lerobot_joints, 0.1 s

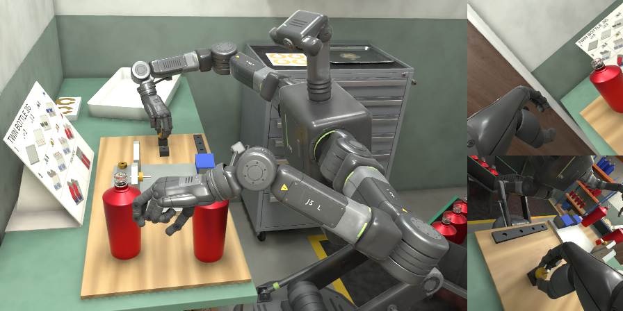R joints 119 62 -119 74 136 -95 -112, 458 -395 56, 0 0 -100, -49 87 0, 17, tips 15 30 124, 24 63 126, 6 62 125, -9 40 59, -21 40 53. L joints 118 89 -84 114 82 -52 20, 513 396 238, 41 -8 -91, -89 15 -42, 40, tips 15 -19 124, 24 -75 126, 7 -74 125, -10 -40 66, -21 -39 59. Torso joints 176. Base. Camera 536 1123 762, -19 -87 -46, -98 19 5
{"right_j1.pos": 119.3, "right_j2.pos": 62.1, "right_j3.pos": -118.8, "right_j4.pos": 74.0, "right_j5.pos": 136.2, "right_j6.pos": -95.2, "right_j7.pos": -111.7, "right_grip.pos": 18, "right_thumb_x.pos": 15.0, "right_thumb_y.pos": 30.0, "right_thumb_z.pos": 124.1, "right_index_x.pos": 24.0, "right_index_y.pos": 62.7, "right_index_z.pos": 125.8, "right_middle_x.pos": 5.6, "right_middle_y.pos": 61.8, "right_middle_z.pos": 125.3, "right_ring_x.pos": -9.5, "right_ring_y.pos": 39.8, "right_ring_z.pos": 58.7, "right_little_x.pos": -21.1, "right_little_y.pos": 39.9, "right_little_z.pos": 53.0, "left_j1.pos": 117.9, "left_j2.pos": 89.3, "left_j3.pos": -83.7, "left_j4.pos": 114.0, "left_j5.pos": 81.8, "left_j6.pos": -52.5, "left_j7.pos": 20.0, "left_grip.pos": 42, "left_thumb_x.pos": 14.6, "left_thumb_y.pos": -19.1, "left_thumb_z.pos": 124.1, "left_index_x.pos": 23.8, "left_index_y.pos": -74.6, "left_index_z.pos": 125.5, "left_middle_x.pos": 6.6, "left_middle_y.pos": -74.0, "left_middle_z.pos": 124.9, "left_ring_x.pos": -9.8, "left_ring_y.pos": -40.0, "left_ring_z.pos": 65.8, "left_little_x.pos": -21.3, "left_little_y.pos": -39.3, "left_little_z.pos": 59.4, "t1.pos": 175.6, "forward.pos": 0.0, "left.pos": 0.0, "turn_left.pos": 0.0}

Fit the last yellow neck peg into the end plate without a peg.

{"right_j1.pos": 124.2, "right_j2.pos": 63.4, "right_j3.pos": -120.1, "right_j4.pos": 77.8, "right_j5.pos": 136.3, "right_j6.pos": -93.9, "right_j7.pos": -109.9, "right_grip.pos": 3, "right_thumb_x.pos": 17.0, "right_thumb_y.pos": 51.1, "right_thumb_z.pos": 117.1, "right_index_x.pos": 22.0, "right_index_y.pos": 49.7, "right_index_z.pos": 121.8, "right_middle_x.pos": 5.5, "right_middle_y.pos": 52.1, "right_middle_z.pos": 121.4, "right_ring_x.pos": -9.5, "right_ring_y.pos": 40.7, "right_ring_z.pos": 57.1, "right_little_x.pos": -20.8, "right_little_y.pos": 40.0, "right_little_z.pos": 52.3, "left_j1.pos": 118.0, "left_j2.pos": 89.3, "left_j3.pos": -83.6, "left_j4.pos": 114.1, "left_j5.pos": 81.9, "left_j6.pos": -52.6, "left_j7.pos": 20.0, "left_grip.pos": 42, "left_thumb_x.pos": 14.7, "left_thumb_y.pos": -19.2, "left_thumb_z.pos": 124.1, "left_index_x.pos": 23.8, "left_index_y.pos": -74.6, "left_index_z.pos": 124.9, "left_middle_x.pos": 6.6, "left_middle_y.pos": -74.1, "left_middle_z.pos": 124.9, "left_ring_x.pos": -9.9, "left_ring_y.pos": -40.1, "left_ring_z.pos": 65.1, "left_little_x.pos": -20.7, "left_little_y.pos": -39.4, "left_little_z.pos": 59.6, "t1.pos": 175.1, "forward.pos": 0.0, "left.pos": 0.1, "turn_left.pos": 0.0}
